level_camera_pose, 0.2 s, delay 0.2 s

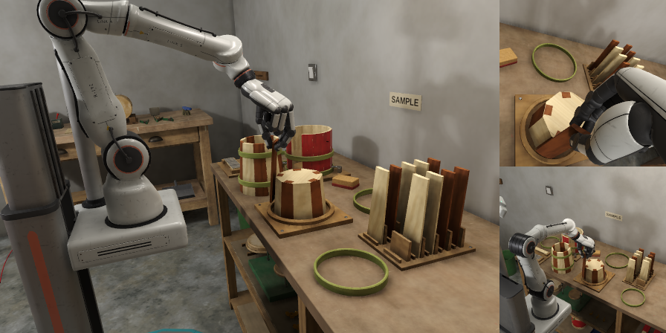R 53 262 1061, -6 100 5, 94 7 -34, 4, tips 22 54 176, 34 79 178, 9 80 178, -14 61 80, -31 59 72. Base. Camera 494, -2 30 95, 100 8 0
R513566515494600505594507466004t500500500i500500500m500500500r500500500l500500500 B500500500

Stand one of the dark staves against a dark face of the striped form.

R515570515494600505594507465000t502512496i499493498m500495497l501500500
